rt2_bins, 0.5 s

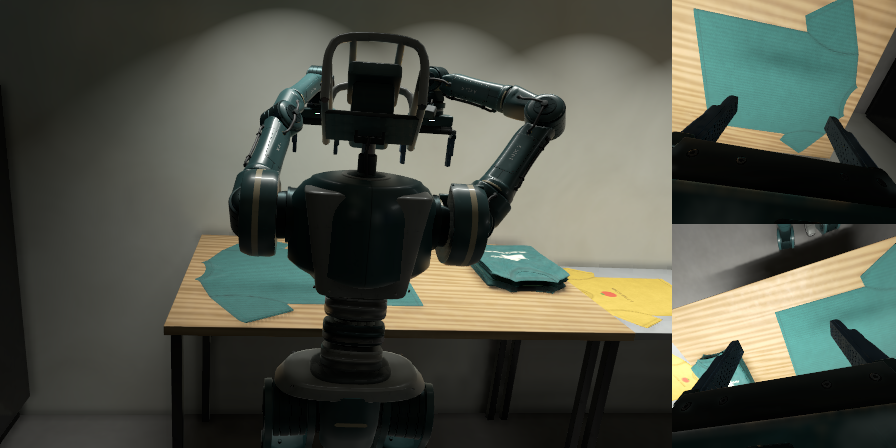R 370 -193 464, 0 0 -100, 0 100 0, 110. L 578 94 444, 0 0 -100, 0 100 0, 110. Base. Camera -1077 130 695, 96 -7 -28, -5 -100 7

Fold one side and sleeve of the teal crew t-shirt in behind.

0 128 128 128 128 128 128 0 128 128 128 128 128 128 0 138 114 136
